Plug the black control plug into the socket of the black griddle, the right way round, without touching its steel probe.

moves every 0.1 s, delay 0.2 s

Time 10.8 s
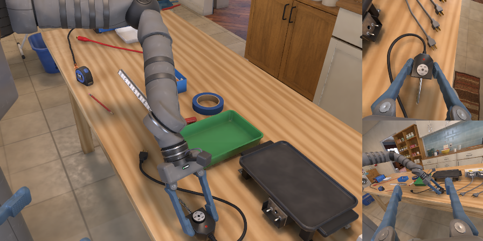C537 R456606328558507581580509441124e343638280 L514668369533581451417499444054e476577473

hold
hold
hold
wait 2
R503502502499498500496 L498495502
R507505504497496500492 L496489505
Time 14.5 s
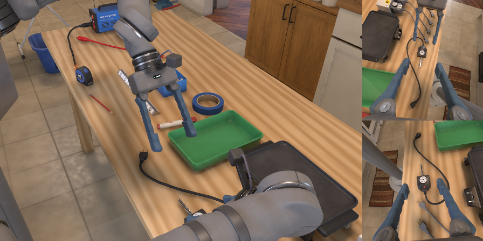C537 R518649364464577553583500556082e464597296 L499623392533581451417500444076e458547501

R499502500
R499505501
R497512503
R496520506
R495528508e496518508
R494532509
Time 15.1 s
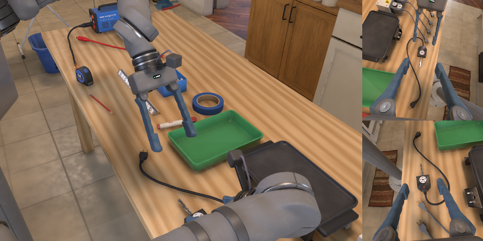C537 R517651364464577553583500556082e464598296 L499623392533581451417500444076e458547501

R494533509
R494530508
R495527507
R497522505
R497518504
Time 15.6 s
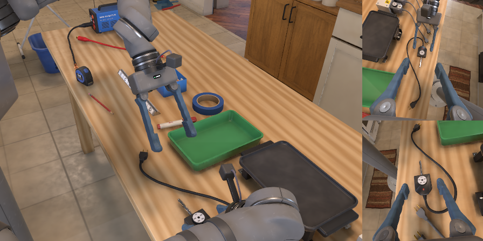C537 R515663368464577553583500556082e462605299 L499623392533581451417500444076e458547501

R498512503
R499508502
hold
hold
hold
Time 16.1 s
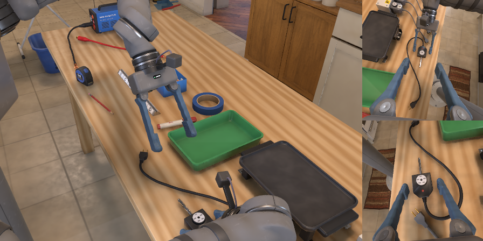C537 R514669369464577553583500556082e462608301 L499623392533581451417500444076e458547501

R500500500500499500460
R500500500500499500460
R500500500500500500460
hold
hold
R500500500500500500460
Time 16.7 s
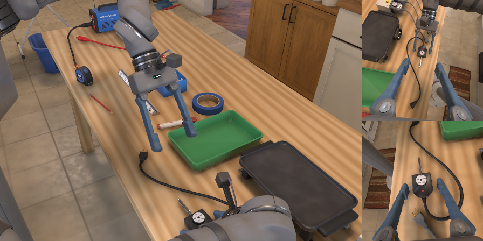C537 R514669369464577553583500556082e462608301 L499623392533581451417500444076e458547501

R500500500500500500490
R500500500500500500490
R500500500500500500490
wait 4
R500494500
R500488500
R501480500500502500500
R502475500500505500500
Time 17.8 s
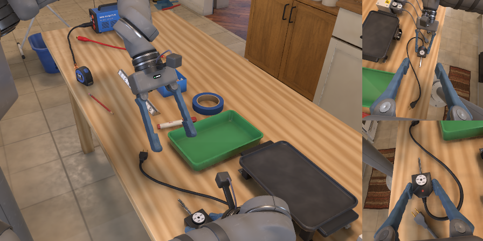C537 R514669369464577553583500556053e462608301 L499623392533581451417500444076e458547501

R504476499501510500500
R505479497501515500500
R506487497501520500500e483516478
R507493496501523500500
R508498496500524500500
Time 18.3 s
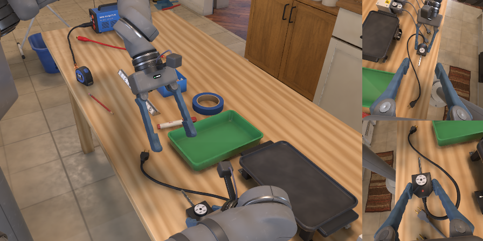C537 R515661369469577556587500549053e460607296 L499623392533581451417500444076e458547501

R508499496500524500500
R508500496500525500500
R508500496501525500500
R508500495501525500500
R508499495501525500500
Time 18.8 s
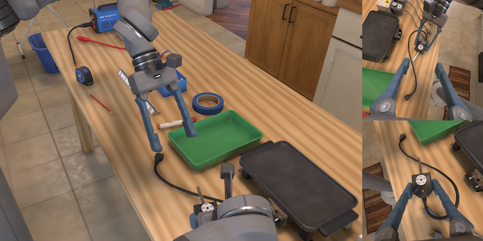C537 R518659367488577563598500518053e452615288 L499623392533581451417500444076e458547501

R509499495500525500500e478520492
R508499495500524500500
R508500495500524500500
R508500494500525500500
R508500495500525499500
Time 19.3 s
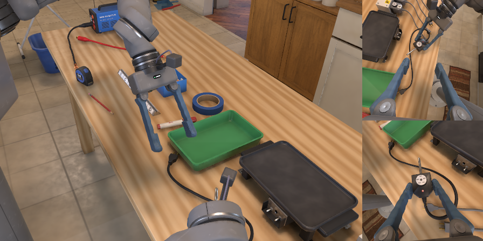C537 R521659365510577563599500484053e443623283 L499623392533581451417500444076e458547501

R508499495500525499500
R508499495500524500500
R508499494500525500500
R508499494500525500500
R508500494500525500500
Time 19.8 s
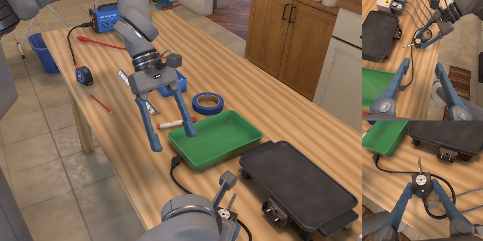C537 R524659363531577556588500452053e437628282 L499623392533581451417500444076e458547501

R508500494500525500500e495505501
R508500494500524499500e499500499
R508502496500522499500e503495497
R509504497500520499500e511484491
R511508500500515500500e515479490
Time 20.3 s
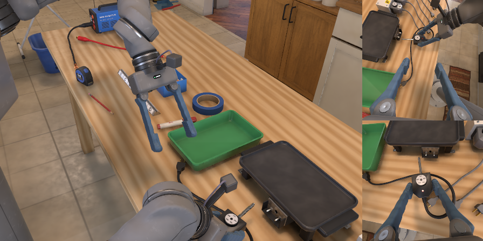C537 R528659361548577542566500425053e434631283 L499623392533581451417500444076e458547501

R511509501500511500500e516478491
R509510502e513484495
R507509502e509489497
hold
hold
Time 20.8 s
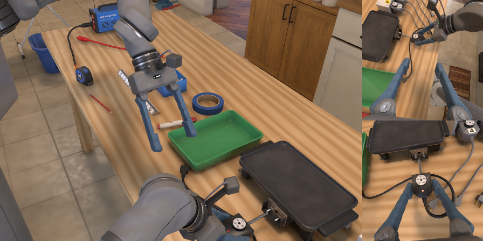C537 R532662361556577532550500413053e439625280 L499623392533581451417500444076e458547501

hold
hold
R503499501
R505499502
R508499504
R510500505500501500500
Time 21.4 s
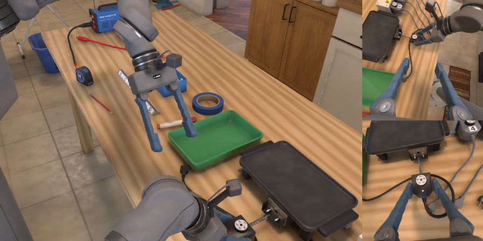C537 R533664361556577531549500413053e440623280 L499623392533581451417500444076e458547501

R510500506
R510500506
R511500506
R512500507
R515499508e512493509
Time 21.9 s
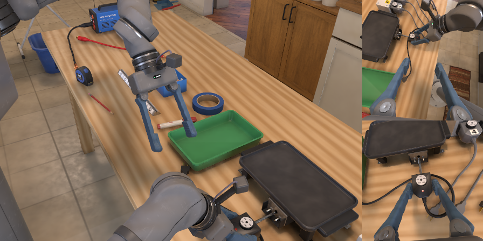C537 R536664363556577531548500413053e443623283 L499623392533581451417500444076e458547501

R516500509e515488508
R517500509
R517499509
R516499509
R516499509
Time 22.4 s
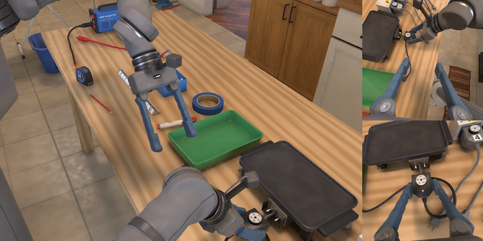C537 R542664366556577531548500412054e447620287 L499623392533581451417500444076e458547501

R515499508
R515500507e510493510
R512500506
hold
hold
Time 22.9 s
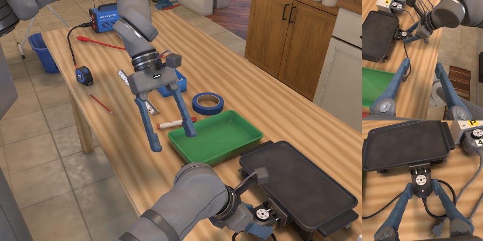C537 R546664369555577531549500413053e451619290 L499623392533581451417500444076e458547501

R505499503
hold
hold
R507500504
R509500505
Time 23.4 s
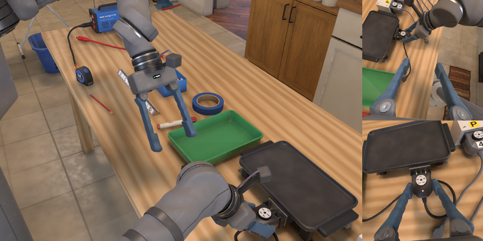C537 R547664369555577531548500412053e452618291 L499623392533581451417500444076e458547501

R513500507
R515499508
R516499509
R515499508e510492511
R512500507e509491507
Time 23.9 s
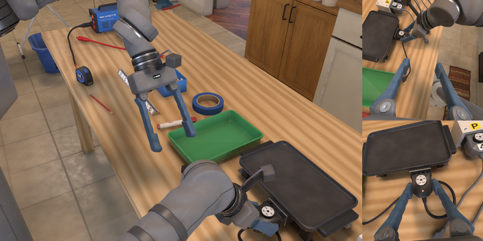C537 R550664371555577531548500413053e453617293 L499623392533581451417500444076e458547501

R510500505e508490504
hold
R509500505
R507500503
R504500501
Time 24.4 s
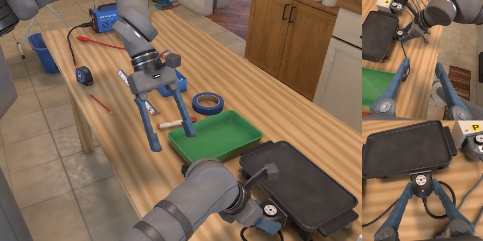C537 R551664371555578531548500412053e455614293 L498623392533581451417500444076e458547501

R501500500
R500500499
R499500499
L500500500
R499500500
hold
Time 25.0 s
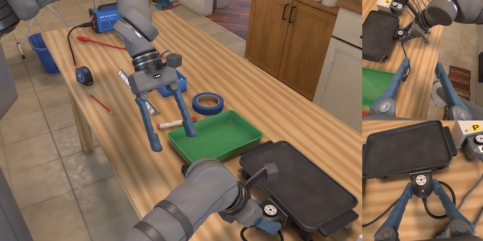C537 R551664371555577531548500412053e455614293 L499623392533581451417500444076e458547501

hold
R499500499500500499524
hold
L500500500
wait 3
R499498500
